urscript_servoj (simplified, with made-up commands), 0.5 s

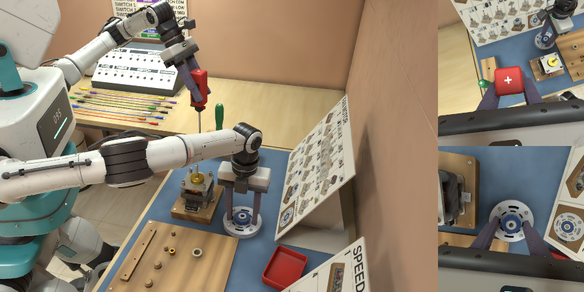R joints 101 5 -122 49 -61 75 -32, 599 -86 33, 0 0 -100, 94 -35 0, 60. L joints 114 55 -84 107 99 -83 25, 508 198 276, 43 -25 -87, -50 -87 0, 42. Torso joints 285. Camera 482 -753 716, 7 83 -55, 100 -8 0
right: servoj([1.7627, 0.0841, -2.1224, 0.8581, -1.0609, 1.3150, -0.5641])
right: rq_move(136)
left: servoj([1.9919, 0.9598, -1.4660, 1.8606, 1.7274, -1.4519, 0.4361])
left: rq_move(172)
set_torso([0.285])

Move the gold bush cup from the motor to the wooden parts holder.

right: servoj([1.9248, 0.1459, -2.0706, 1.0131, -1.0321, 1.4092, -0.4842])
right: rq_move(144)
left: servoj([1.9936, 0.9600, -1.4648, 1.8610, 1.7286, -1.4536, 0.4366])
left: rq_move(192)
